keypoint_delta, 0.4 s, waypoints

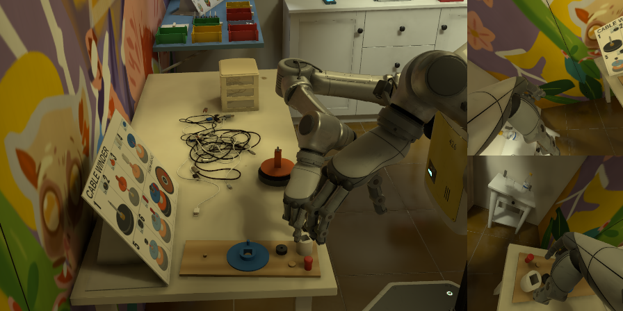R 141 748 941, 0 100 1, -48 1 -88, 45, tips 12 9 134, 16 93 135, 7 47 80, -11 43 71. L 155 470 616, -1 100 0, 90 0 43, 104, tips 9 10 133, 25 -112 135, 6 -113 135, -11 -113 131. Base. Camera 838, -2 50 86, 100 3 0

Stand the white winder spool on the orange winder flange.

R501517498501501503496501496t500500500i500500500m500500500r500500500 L500500500500500500500500501 B500500500
